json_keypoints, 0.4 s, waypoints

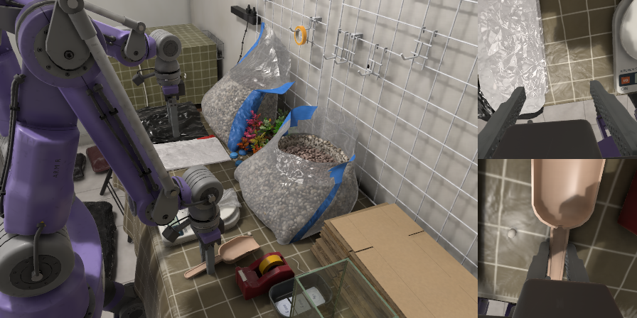R 259 -153 12, 0 0 -100, 5 -100 0, 19. L 318 231 189, 0 1 -100, -16 -99 -1, 80. Camera 73 -692 704, 37 74 -56, 89 -45 0
{"right": {"points": [259.2, -152.4, 132.0, 258.5, -133.2, 12.0, 260.5, -171.9, 12.1]}, "left": {"points": [317.9, 230.4, 308.8, 309.5, 182.0, 188.5, 325.9, 280.6, 189.2]}}

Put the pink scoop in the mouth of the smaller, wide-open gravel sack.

{"right": {"points": [260.2, -152.8, 146.0, 259.6, -136.8, 26.0, 261.2, -169.2, 26.1]}}
